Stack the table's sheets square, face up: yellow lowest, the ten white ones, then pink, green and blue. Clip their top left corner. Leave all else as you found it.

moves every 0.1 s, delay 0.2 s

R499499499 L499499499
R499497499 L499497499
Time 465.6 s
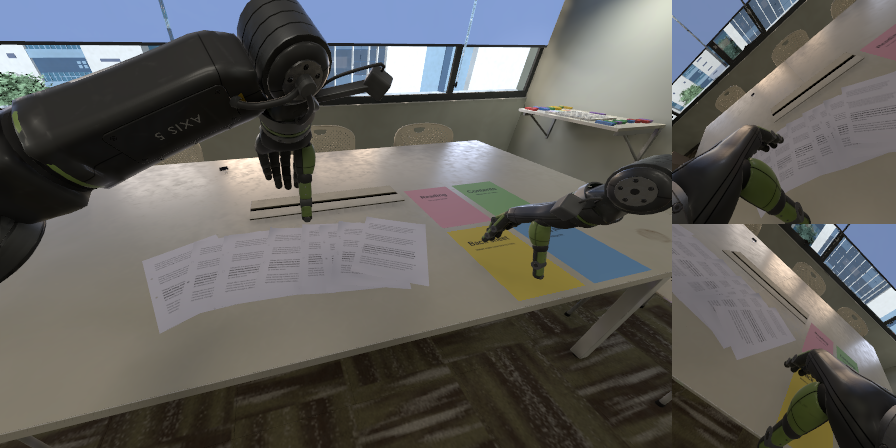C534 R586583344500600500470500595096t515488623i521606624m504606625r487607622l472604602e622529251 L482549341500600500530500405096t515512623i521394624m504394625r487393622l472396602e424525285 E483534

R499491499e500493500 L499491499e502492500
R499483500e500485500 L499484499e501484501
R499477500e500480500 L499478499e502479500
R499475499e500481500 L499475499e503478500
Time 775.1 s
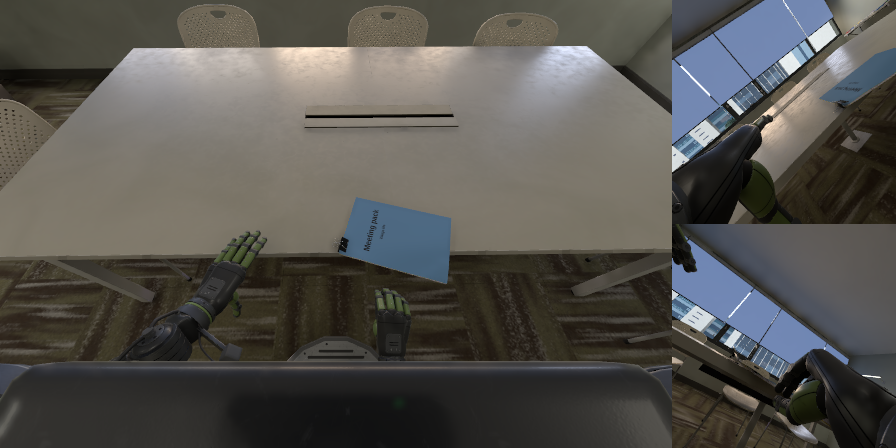C557 R527658295502551586510414550003t515538624i521555625m504556625r487557622l472558609e569615195 L447642301515589543471545416096t515536606i527357597m504347602r483355597l463379588e380590209 E500557

R512500501485509499500e489493487 Ll499499499
R514501502486509499500e493495491 Ll499499499
R517502502488508499500e497497495
R521503505492505499500e509499502 Ll500499498
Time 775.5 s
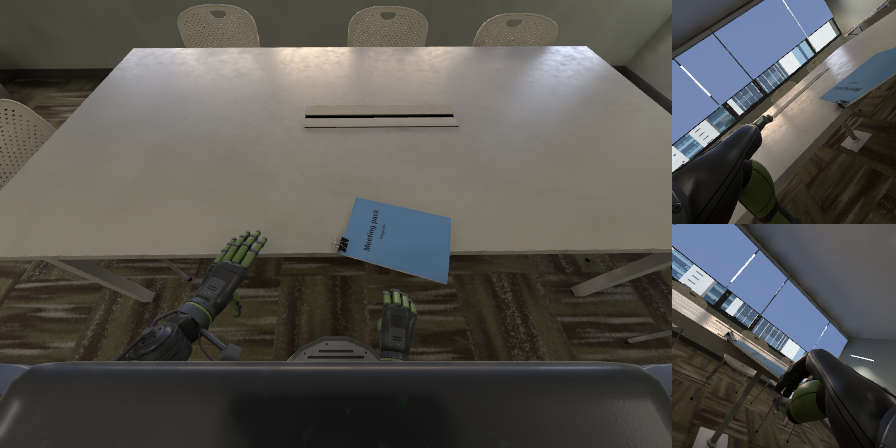C557 R532659294514568572517427566003t515538625i521556625m504556625r487557622l472558609e564612189 L447642301515589543471545416096t515536606i527357597m504347602r483355597l462377586e380590210 E500557

R526504509e518501507
R530505512e519501508
R530505513e517500507 Ll499499499
R522504513e511501507 Ll499499499
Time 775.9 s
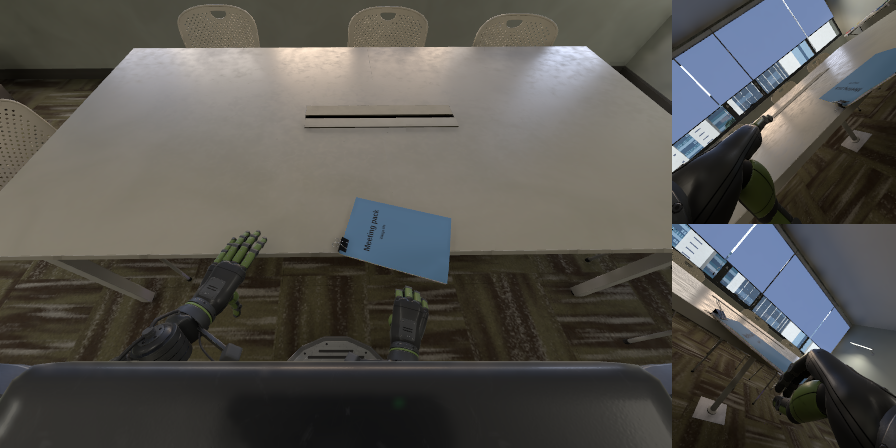C557 R542661296518574564520433572003t515538625i521556625m504556625r487557622l472558609e570612190 L447642301515589543470545416096t515536606i527357597m504347602r483355597l462378587e380590210 E500557

R512502514e504504507
R505499515500498500500e504505508 Ll500499498
R504496516500495500500e509503509
R504494517500493500500e513501510
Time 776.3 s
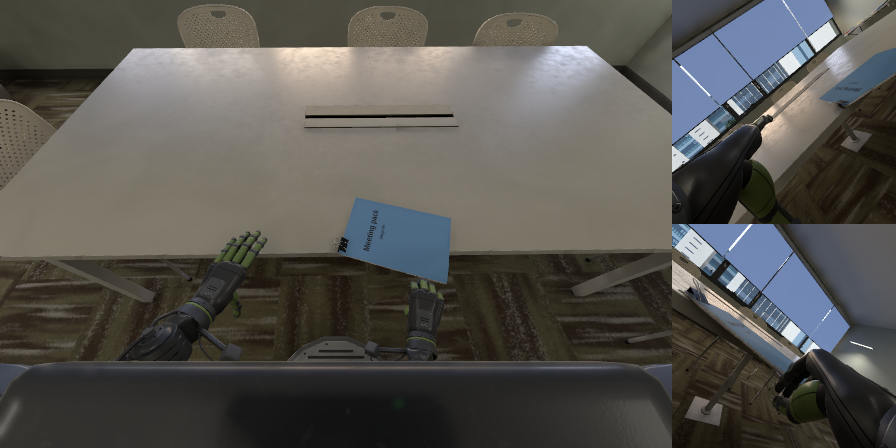C557 R550662302518574565520433571003t515538625i521556625m504556625r487557622l472558609e573613194 L447642301515589543471545416096t515536606i527357597m504347602r483355597l462377586e380590209 E500557

R504493518500492500500 Ll500499498
R504493519500492500500 Ll500499499
R504494519500492500500
R504495516499492500500
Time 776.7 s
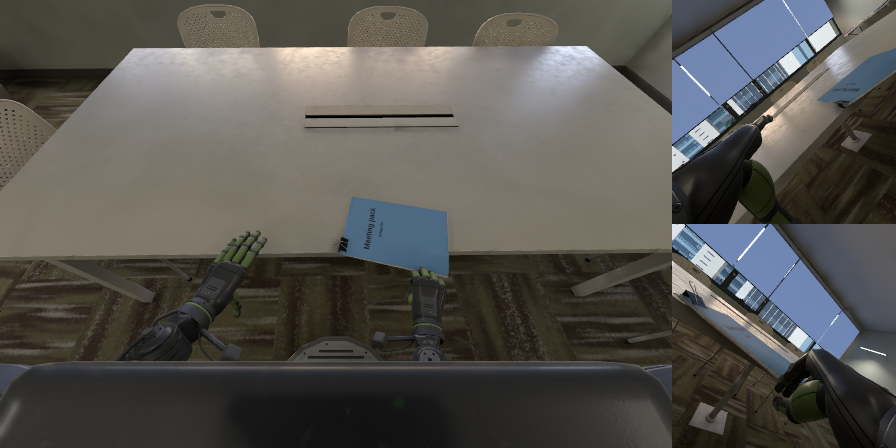C557 R551660309511574566512433573003t515538625i521556625m504556625r487557622l472558609e579614198 L447642301515589543470545416096t515536606i527357597m504347602r483355597l463379588e380590209 E500557

R504495515499493500500 Ll499499499
R502497510500496500500 Ll499499499
R501499504
R500500501 Ll500499498
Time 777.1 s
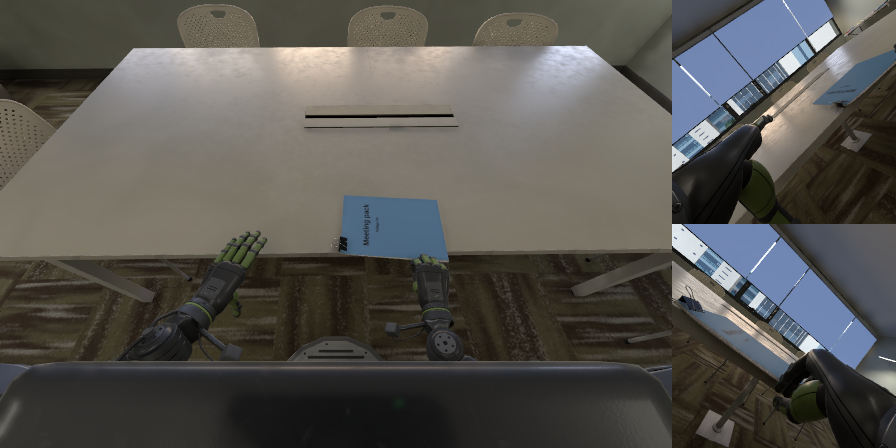C557 R553658316504574567504433574003t515538625i521556625m504556625r487557622l472558609e584614203 L447642301515589543470545416096t515536606i527357597m504347602r483355597l462377586e380590209 E500557

hold
hold
Ll499499498
Lt507496504l499498498
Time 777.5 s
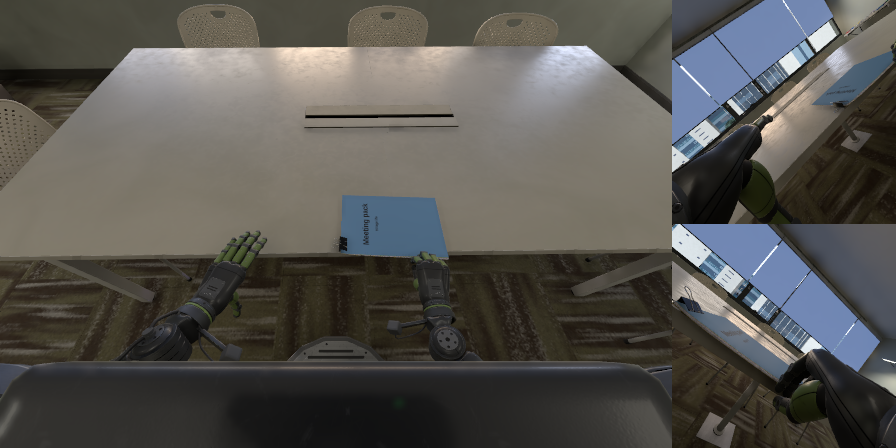C557 R553658316504574567504433574003t515538625i521556625m504556625r487557622l472558609e584614203 L447642301515589543471545416096t515536606i527357597m504347602r483355597l462378587e380590209 E500557

Lt536473511
Lt560441504
Lt558411483l499500499
Lt521400463l498499498
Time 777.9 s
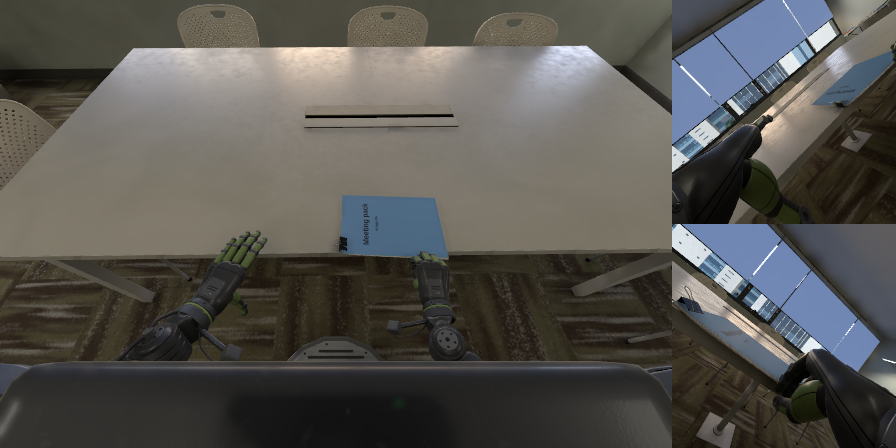C557 R553658316504574567504433574003t515538625i521556625m504556625r487557622l472558609e584614203 L447642301515589543470545416096t553510616i527357597m504347602r483355597l462377585e380590209 E500557

Lt483419463
Lt475455479l499499498
Lt484485494i500502502m500502502
Lt492502507i501506507m500525518r500511510l500503503
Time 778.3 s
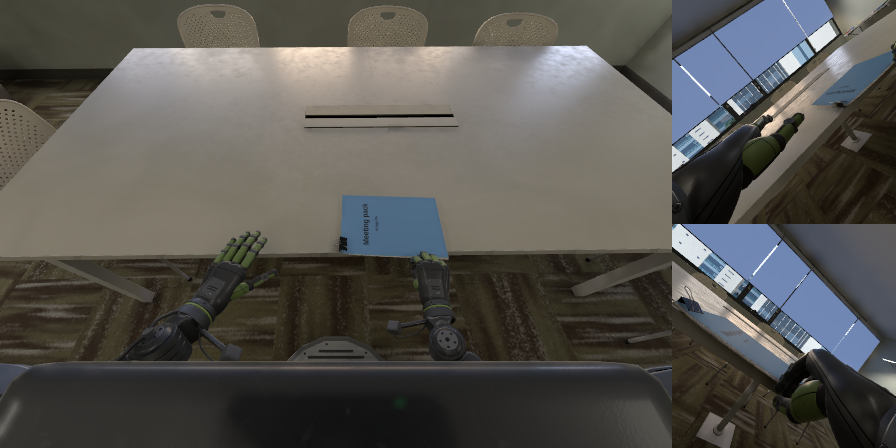C557 R552658316504574567504433574003t515538625i521556625m504556625r487557622l472558609e584614203 L447642301515589543471545416036t568403575i527357597m504347602r483355597l461378586e380590209 E500557

Lt488511515i502518516m501582519r503555524l503527516
Lt480516517i502524518m501606478r506597499l512568507
Lt474516511i501524515m501577442r507588450l516578472
Lt481509504i500515508m501528447l510549450
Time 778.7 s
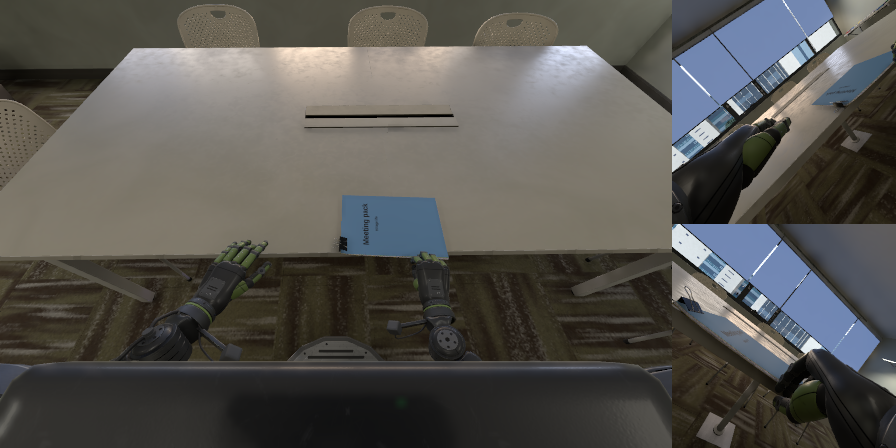C557 R552658316504574567504433574003t515538625i521556625m504556625r487557622l472558609e584614203 L447642301515589543470545416000t551411590i529374613m505432618r484417620l468414605e380590209 E500557

Lt491505501
Lt498503500i500503502m500499493l503499485
Lt500502501r499499494l501499496
R500500499501500500500 L511495510t500501500
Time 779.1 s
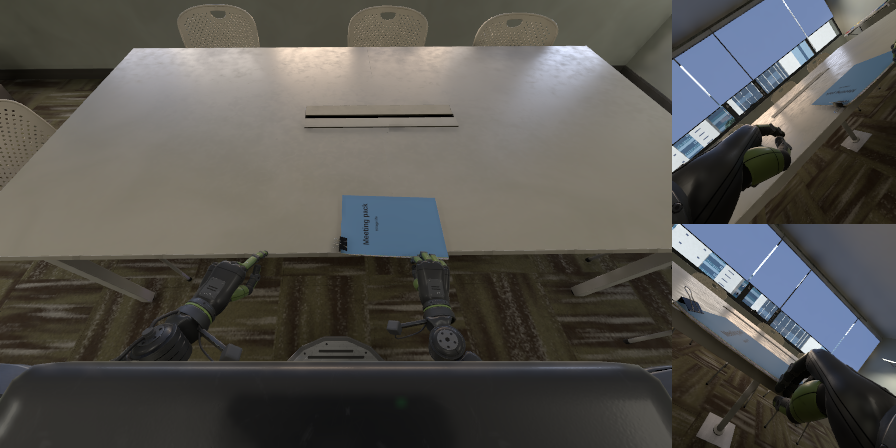C557 R552658316504574567504433574003t515538625i521556625m504556625r487557622l472558609e584614203 L447642301515589543470545416000t533421594i529389621m506460565r491463563l478463556e380590209 E500557

R499500495502499500500 L526488523498501501500r500500498
R497501494505499500500 L535485531497502501500r500500499
R493502496510500500500 L538486533497502501500
R488502498513500500500 L540488534497502501500
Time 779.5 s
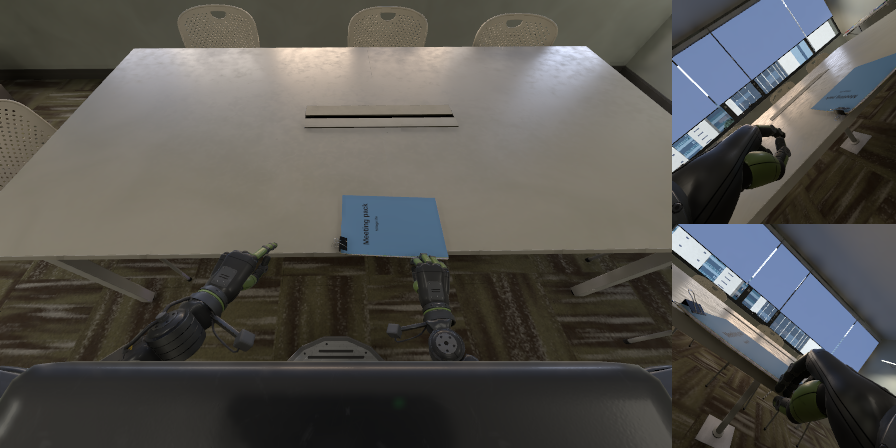C557 R552658314503572570503430571003t515538625i521556625m504556625r487557622l472558609e585613202 L457638309515590541469543415000t533421594i529390622m506460564r490463559l478463554e382598223 E500557

R486501499514500500500 L540490534497503501500
R485501500513500500500 L540493534498503501500
R486502501512499499500 L540494533498502501500
R488502503510499499500 L540495533498502501500
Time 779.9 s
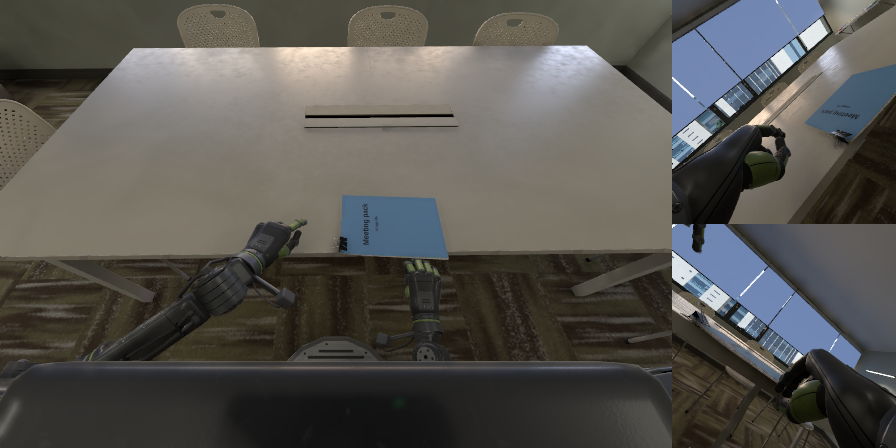C557 R546658314504556583503417556003t515538625i521556625m504556625r487557622l472558609e584616207 L474635324514592536465539415000t533421594i529390622m506460564r490463558l478463554e396613244 E500557

R488501505509500500500 L540497534498502501500
R491500504506500500500 L539499533496502501500e538505543
R496500502503500500500 L539500532495503501500
L538502532494503502500
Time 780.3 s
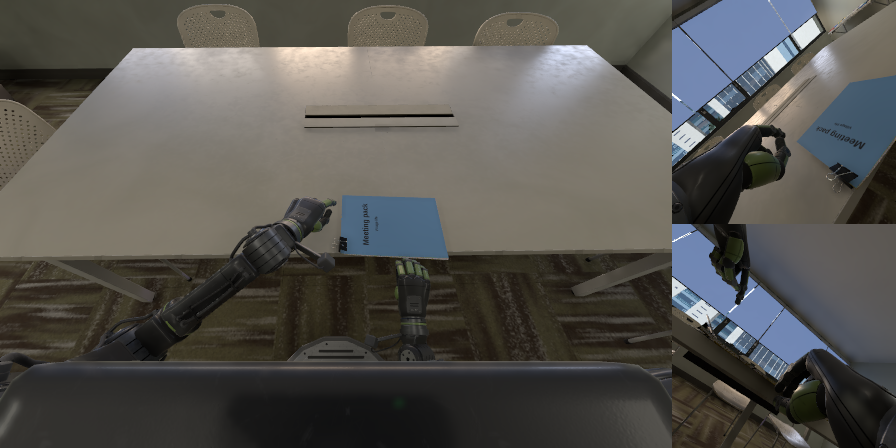C557 R541658315504544590502410544003t515538625i521556625m504556625r487557622l472558609e580620212 L492634338513594531462534414000t533421594i529390622m506460564r490463558l478463554e414618263 E500557

L538506531493502503500
L536510529492502504500
L535515528492503504500
L534518528493503504500
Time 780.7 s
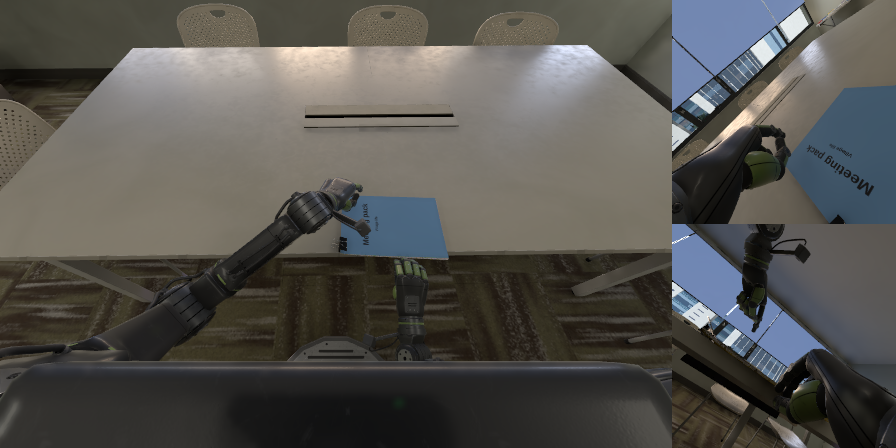C557 R540658316504544590502410544003t515538625i521556625m504556625r487557622l472558609e579620212 L509637351509598520457522412000t533421594i529390622m506460564r490463558l478463554e432615279 E500557

L534520528493502503500
L533521526493502503500e538475526
L531523524493502503500e535466529
L522518519495501502500e529469522
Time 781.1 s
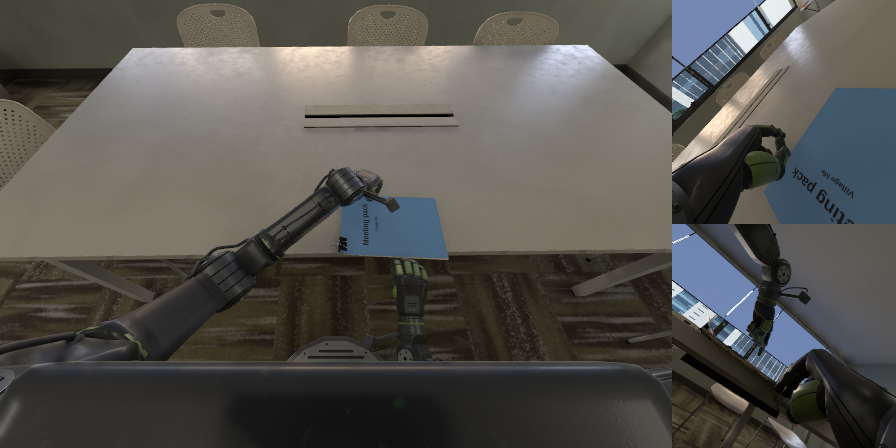C557 R540658316504544590502410544003t515538625i521556625m504556625r487557622l472558609e579620212 L524646363504600508452509413000t533421594i529390622m506460564r490463558l478463554e450606291 E500557

L509508510e515484510
hold
hold
hold
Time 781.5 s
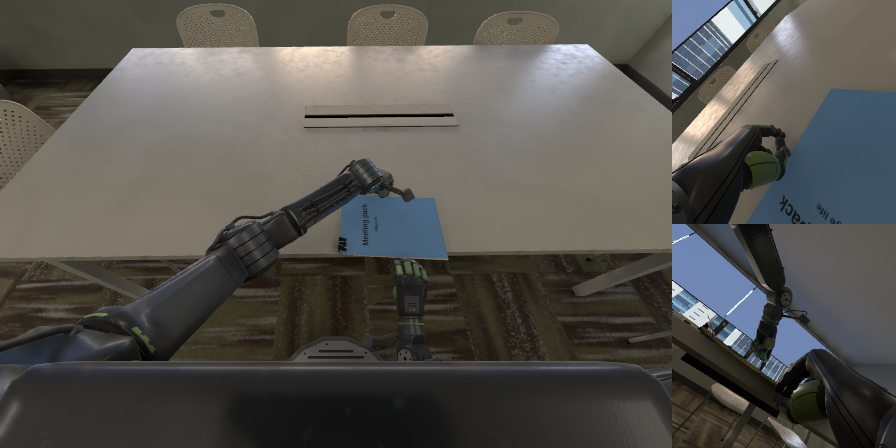C557 R540658315504544590502410544003t515538625i521556625m504556625r487557622l472558609e579620212 L530651367501600503451503413000t533421594i529390622m506460564r490463558l478463554e458598297 E500557

hold
hold
R500499499 L499499498
L498498498
hold
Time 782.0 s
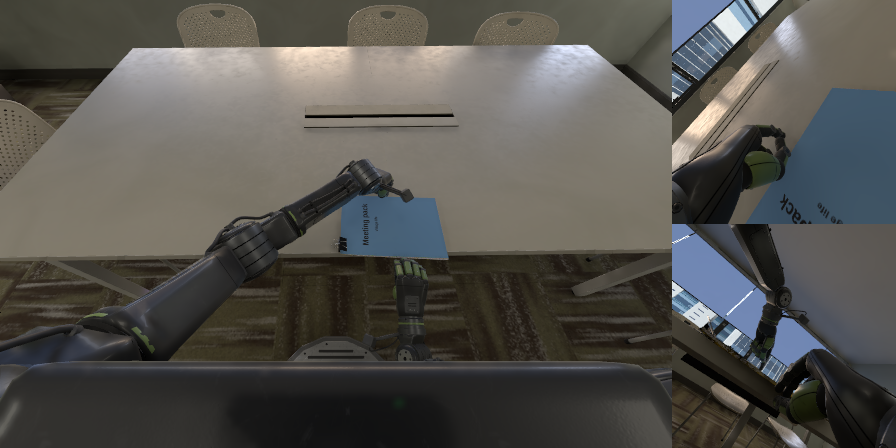C557 R540658315504544590502410544003t515538625i521556625m504556625r487557622l472558609e579620212 L530651368502600503451504413000t533421594i529390622m506460564r490463558l478463554e458598297 E500557

hold
R499499499
hold
R499499500 L500503499
R499498501 L501507499e502498502
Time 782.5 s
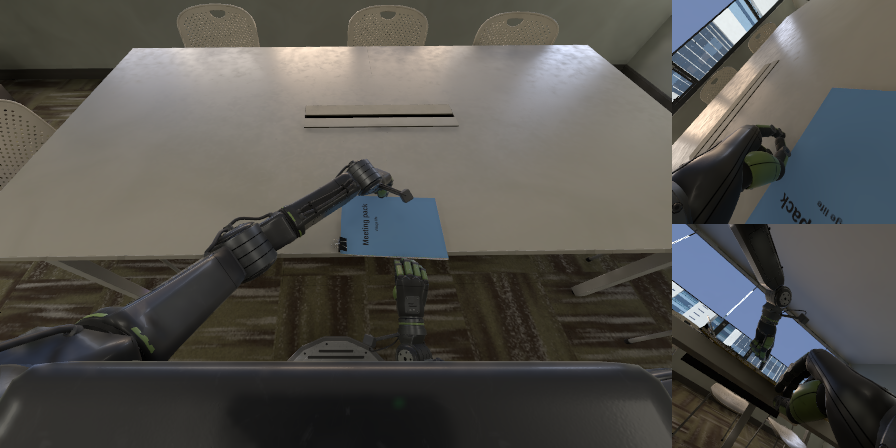C557 R540658315504544590502410544003t515538625i521556625m504556625r487557622l472558609e579620212 L530651367502600503451504413000t533421594i529390622m506460564r490463558l478463554e457598297 E500557

R499498502 L501508498e501497503
R499499503 L499507499e500498502
R499499503500499500500 L499505500e500497502
R500499503 L499503500e500497503
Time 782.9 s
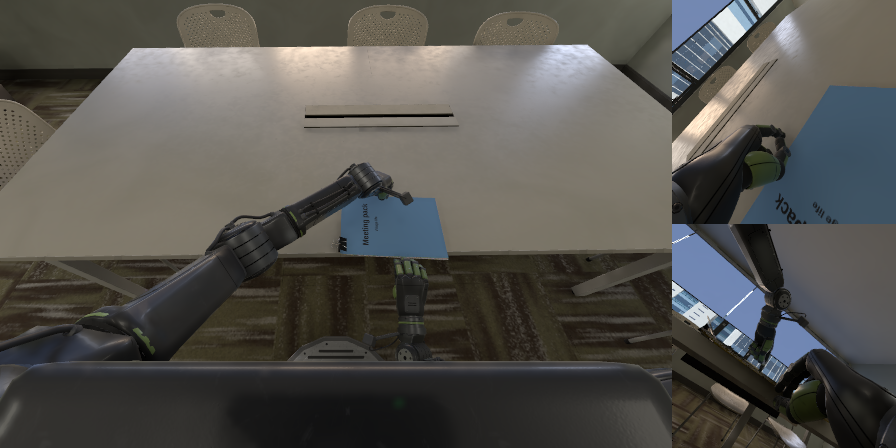C557 R540658316504544590502410544003t515538625i521556625m504556625r487557622l472558609e579620212 L530654367502600503451504413000t533421594i529390622m506460564r490463558l478463554e458597297 E500557

R500499504500498500500
R500499504
R499499503500498500500
R499499503
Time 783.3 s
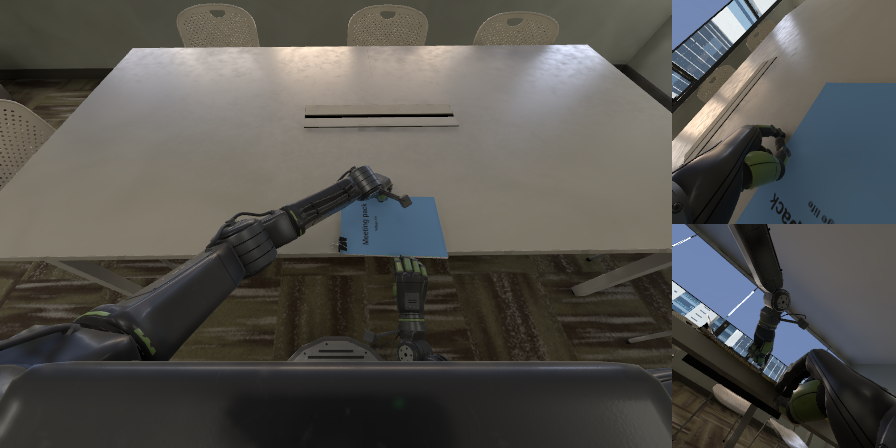C557 R540658318502544590501410544003t515538625i521556625m504556625r487557622l472558609e580620214 L530656367502600503451504413000t533421594i529390622m506460564r490463558l478463554e458597298 E500557

R499499503500498500500
R500499502
hold
hold
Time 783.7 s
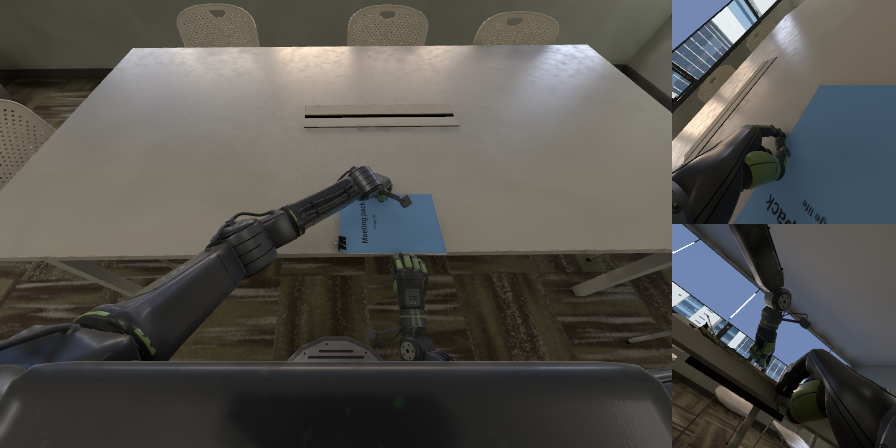C557 R540658320499544590500410544003t515538625i521556625m504556625r487557622l472558609e581620215 L530656367502600503451504413000t533421594i529390622m506460564r490463558l478463554e458597298 E500557

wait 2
R499499500
R499499501 L499500498e499497503
R499499501 Le498496504
R499499501 L499498498
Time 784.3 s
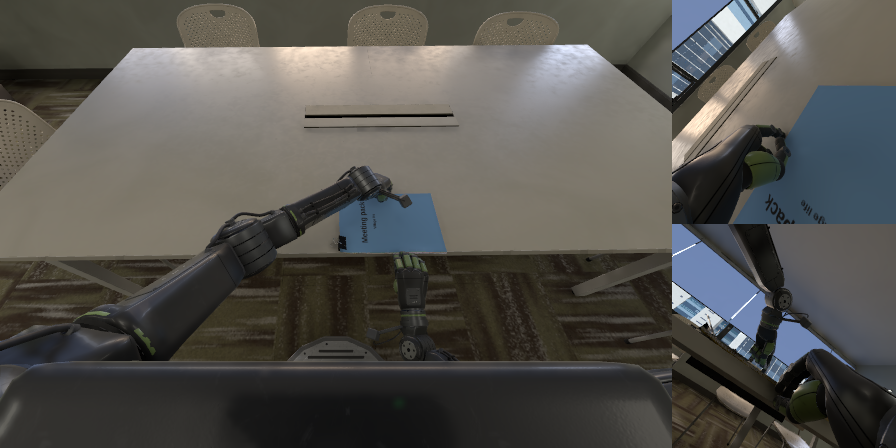C557 R540658320499544590500410544003t515538625i521556625m504556625r487557622l472558609e581620216 L530656367502600503451504413000t533421594i529390622m506460564r490463558l478463554e457596298 E500557

Le497497503
Rm500500501
hold
hold
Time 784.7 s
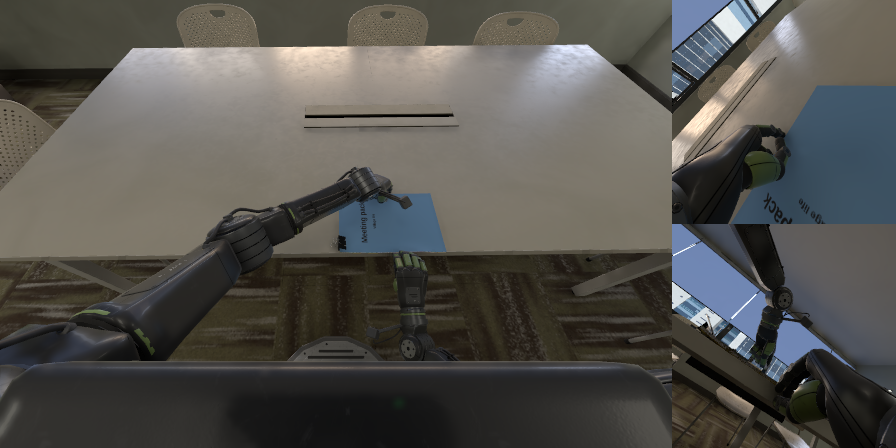C557 R540658321499544590500410544003t515538625i521556625m504556625r487557622l472558609e581620216 L530656367502600503451504413000t533421594i529389621m506460564r490463558l478463554e456595299 E500557

R499499496t500488500i500512501m499514500r501508499l500510500 L500496502e501494504
R500499492t500476500i500518501m500523499r500521500l499521500 L499493504i500501500e500490507
R501498484t500479500i500519500m500518499r500519500l500520500 L498486503e495488509
R503496476i500513500m500512500r500513500l501513499 L496481500e490487511
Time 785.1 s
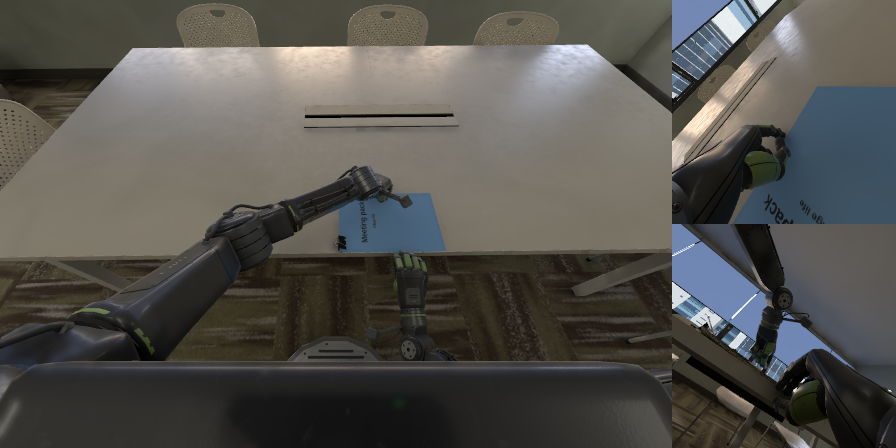C557 R540658319499544590500410544026t515527625i521566626m504569625r488566622l472569610e582620215 L530654368502600503451504413000t533421594i529390622m506460564r490463558l478463554e456593301 E500557

R508492471m500504501r500506500 L493474497e484488510
R513488471i500503500r500503500 L489470494e479492507
R518486474l500501500 L480468490502499499500
R522483477 L472468485504498498500
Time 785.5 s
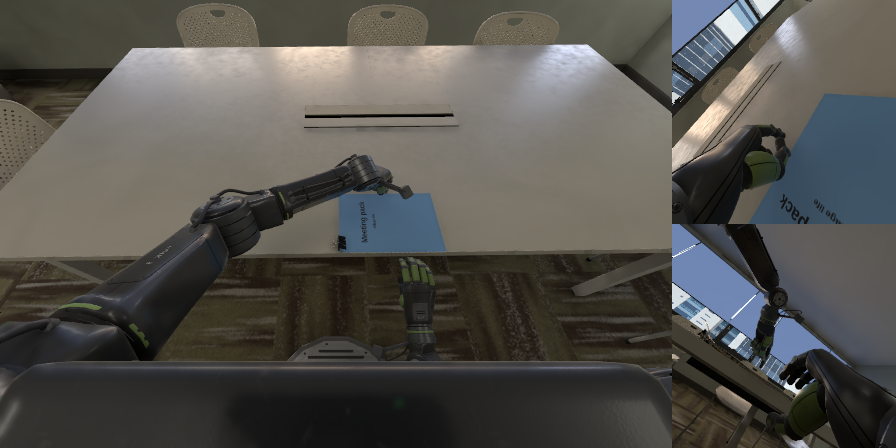C557 R544655308499544590500410544050t515514625i521579626m504579626r487580622l473581609e587615207 L528644367502600504451504413000t533421594i529390621m506460564r490463558l478463554e449588305 E500557

R524481481 L465471479506498497500
R522481484 L460475474507497497500
R514488491 L457480471506497497500
L457484469506497497500
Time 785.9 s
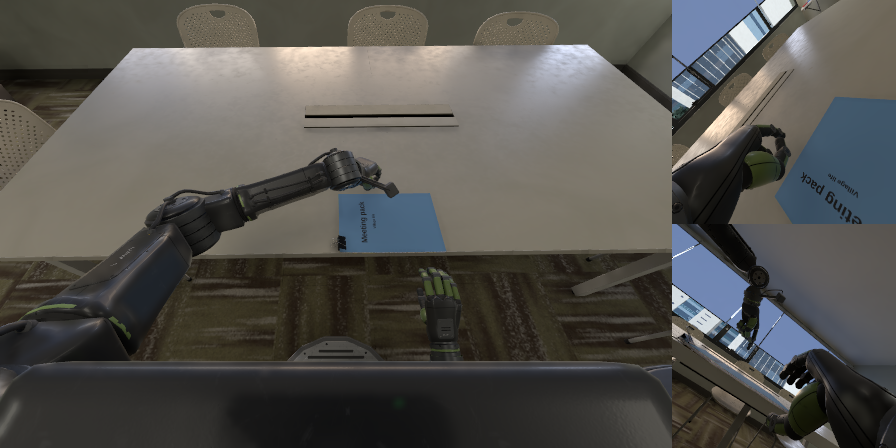C557 R554648299499544590500410544051t515514625i521579626m504579626r487580622l472582609e597605201 L513632359505599513455514412000t533421594i529390621m506460564r490463558l478463554e428590303 E500557

L456488470506497496500e450503477
R499499500 L455492471506497496500e450500473
L453496470507498497500
L454499471508498497500
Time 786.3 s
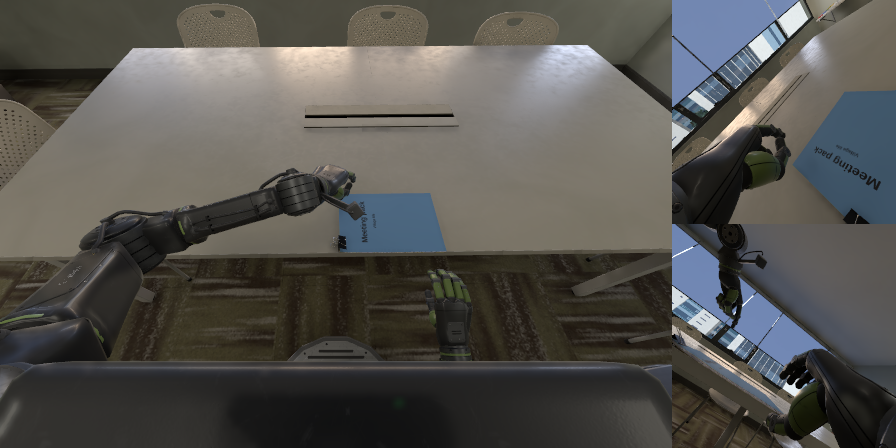C557 R556647299499544590500410544051t515514625i521579626m504579626r487580622l472582609e598603200 L494626346510597523460525412000t533421594i529390621m506460564r490463558l478463554e406591293 E500557

L453502472508498497500
L453502473508498497500
L453501474509497496500
L453502474509497496500e461477448
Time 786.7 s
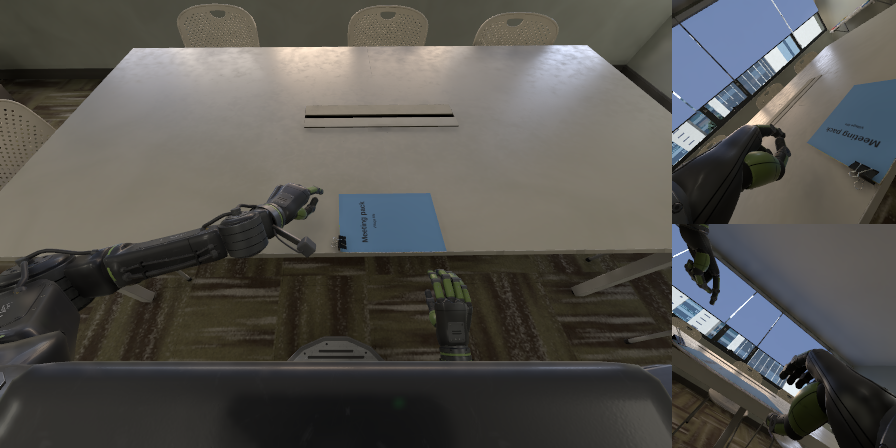C557 R556647299499544590500410544051t515514625i521579626m504579626r487580622l472582609e598603200 L474626335514593535464538415000t533421594i529390621m506460564r490463558l478463554e385590273 E500557

L453503474508498497500e466469451
L453505475508498497500e471464454
L453505476509497497500
L456505478508498497500
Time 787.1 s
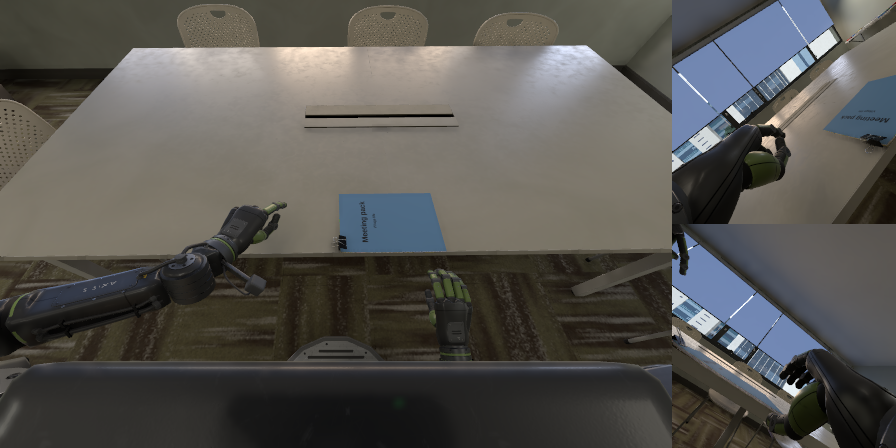C557 R556647299499544590500410544051t515514625i521579626m504579626r487580622l472582609e598603201 L453627324517586548470551419000t533421594i529390621m506460564r490463558l478463554e370577251 E500557

L475504486
L493501497
L500499502501499500500
L501499502
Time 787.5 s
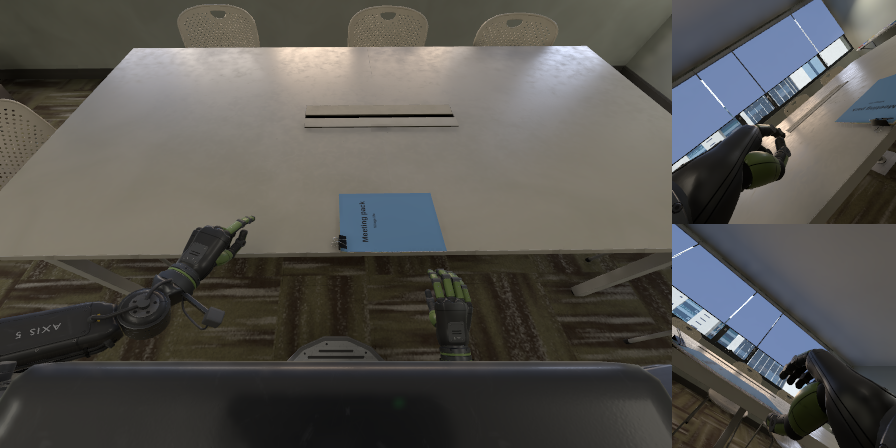C557 R556646299499544590500410544051t515514625i521579626m504579626r487580622l472582609e599603201 L441628317519582554473557423000t533421594i529390621m506460564r490463558l478463554e366566243 E500557

L501500501500500500500
hold
hold
hold
R501500501 L501499501
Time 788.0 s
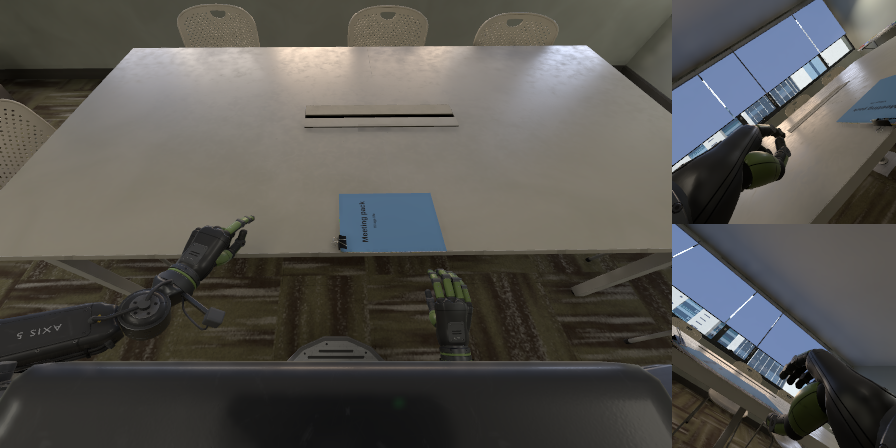C557 R556647299499544590500410544051t515514625i521579626m504579626r487580622l472582609e599603201 L441628318519582555473558423000t533421594i529390621m506460564r490463558l478463554e366567243 E500557

R501501502 L502499502
hold
L501500501
hold
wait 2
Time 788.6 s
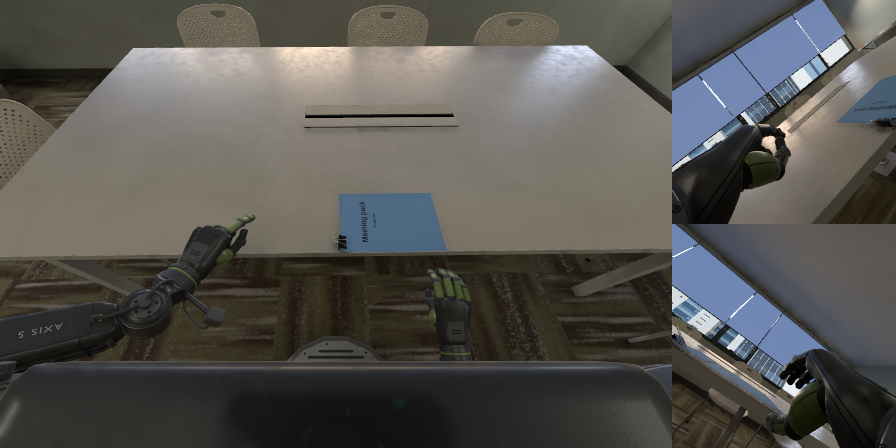C557 R556647299499544590500410544051t515514625i521579626m504579626r487580622l472582609e598604201 L442628318519582555473558423000t533421594i529390621m506460564r490463558l478463554e366567243 E500557

hold
hold
hold
hold
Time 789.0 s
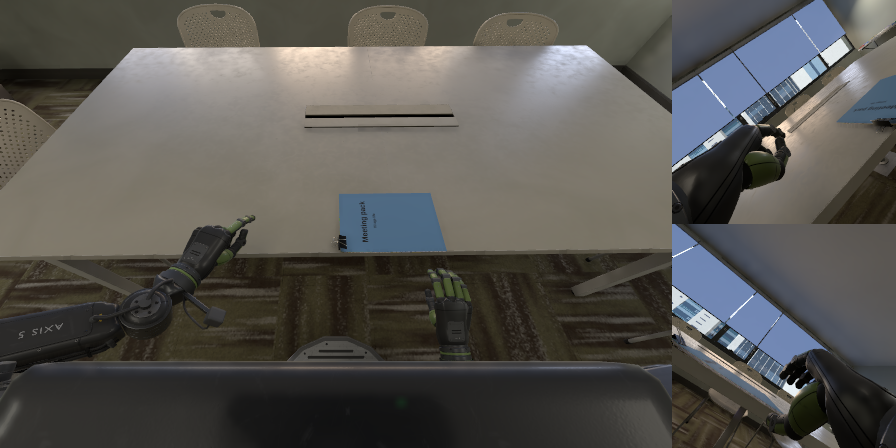C557 R556647299499544590500410544051t515514625i521579626m504579626r487580622l472582609e598604201 L442628318519582555473558423000t533421594i529390621m506460564r490463558l478463554e366567243 E500557

hold
hold
hold
hold
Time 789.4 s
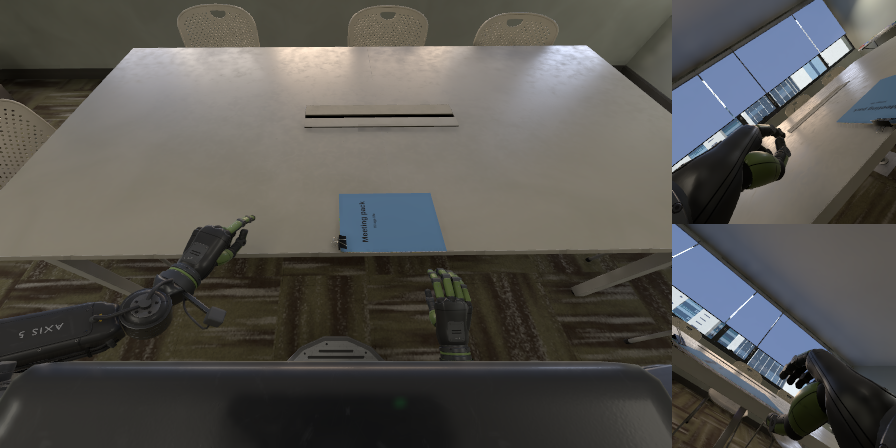C557 R556647299499544590500410544051t515514625i521579626m504579626r487580622l472582609e598604201 L442628318519582555473558423000t533421594i529390621m506460564r490463558l478463554e366567243 E500557

done
